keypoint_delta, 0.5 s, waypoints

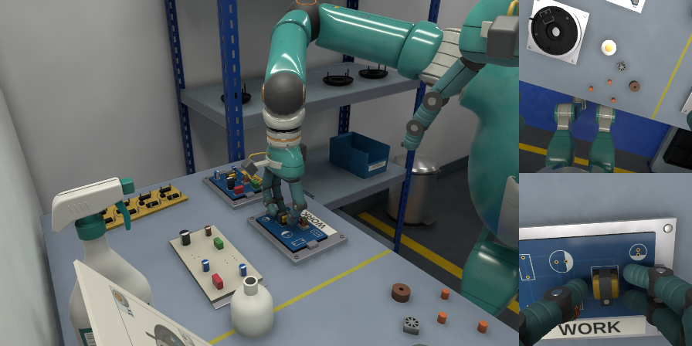R 36 396 623, 0 100 0, -52 0 85, 28, tips 0 -23 146, 12 22 147, -12 22 147. L 219 154 338, 0 100 0, -73 0 68, 126, tips 0 75 145, 12 -74 147, -12 -74 147. Camera 435, -1 44 90, 100 3 0

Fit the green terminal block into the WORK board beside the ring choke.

R464484480478501503520501499t500506499i500496499m500496500
